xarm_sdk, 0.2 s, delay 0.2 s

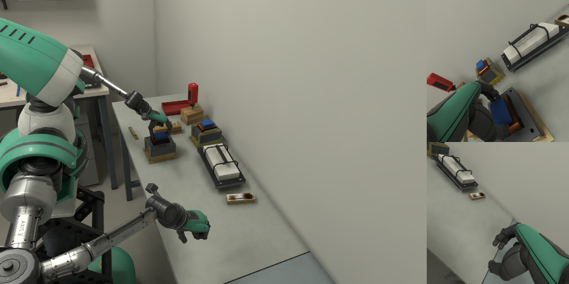R 409 -318 192, 0 0 -100, 95 30 0, 30, tips 15 25 124, 24 69 126, 6 70 125, -10 40 66, -22 39 59. L 404 325 116, 1 0 -100, -99 -17 -1, 49, tips 15 -15 124, 23 -79 125, 6 -79 125, -10 -43 56, -22 -42 51. Base. Camera 244 -912 1005, 26 76 -59, 96 -26 8
right.set_servo_cartesian([409.0, -317.7, 191.6, 180.0, -0.3, 107.5])
right.set_gripper_position(264)
right.move_thumb(15.2, 24.6, 124.4)
right.move_index(24.0, 69.1, 125.6)
right.move_middle(6.3, 69.5, 125.3)
right.move_ring(-10.1, 40.1, 65.8)
right.move_little(-21.8, 39.5, 59.0)
left.set_servo_cartesian([403.7, 325.3, 115.5, -179.2, 0.0, -80.3])
left.set_gripper_position(434)
left.move_thumb(15.3, -14.9, 123.9)
left.move_index(23.1, -78.7, 125.0)
left.move_middle(5.7, -79.0, 124.7)
left.move_ring(-9.9, -42.8, 55.6)
left.move_little(-21.8, -41.6, 51.0)
base.move(0.0, 0.0, 0.0)

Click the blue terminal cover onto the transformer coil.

right.set_servo_cartesian([410.5, -317.3, 191.1, 180.1, -0.3, 107.5])
right.move_thumb(15.2, 25.0, 124.7)
right.move_middle(6.3, 68.9, 125.2)
right.move_ring(-10.2, 40.2, 65.8)
right.move_little(-21.6, 39.5, 59.1)
left.set_servo_cartesian([401.5, 324.8, 112.7, -179.8, 0.0, -80.3])
left.set_gripper_position(309)
left.move_thumb(15.9, -24.1, 122.4)
left.move_index(23.1, -73.8, 124.5)
left.move_middle(5.2, -74.6, 123.7)
left.move_ring(-10.1, -42.3, 56.1)
left.move_little(-21.4, -41.4, 51.2)
base.move(0.0, -0.2, 0.0)
